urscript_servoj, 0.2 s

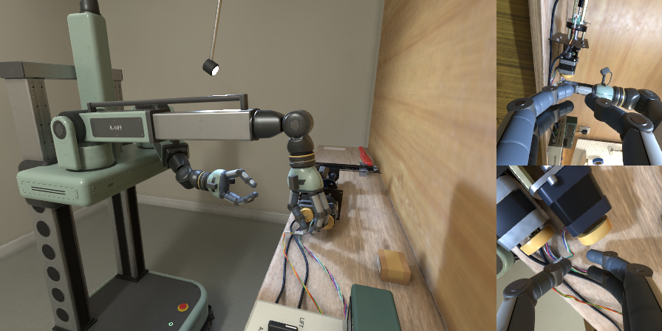R joints 4 93 259 -2 -84 28, 765 -231 905, 16 -5 -99, 83 -53 16, 18, tips 0 -18 146, 12 17 147, -12 18 147. L joints -40 66 5 -128 -36 -40, 588 -129 939, 98 -20 1, 1 11 99, 13, tips 0 16 145, 12 -15 146, -12 -14 146. Torso joints 599. Camera 813 -854 1224, -30 92 -27, 95 31 0
servoj([0.0716, 1.6251, 0.259, -0.0395, -1.4613, 0.4926]) # right
rq_move(218) # right
set_thumb([0.000, -0.018, 0.146]) # right
set_index([0.012, 0.017, 0.147]) # right
set_middle([-0.012, 0.018, 0.147]) # right
servoj([-0.6945, 1.1554, 0.005, -2.2299, -0.6352, -0.7013]) # left
rq_move(229) # left
set_thumb([0.000, 0.016, 0.145]) # left
set_index([0.012, -0.015, 0.146]) # left
set_middle([-0.012, -0.014, 0.146]) # left
set_torso([0.599])

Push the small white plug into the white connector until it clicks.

servoj([0.0698, 1.6165, 0.257, -0.0399, -1.4525, 0.4946]) # right
set_index([0.012, 0.016, 0.147]) # right
set_middle([-0.012, 0.018, 0.146]) # right
set_thumb([0.000, 0.015, 0.146]) # left
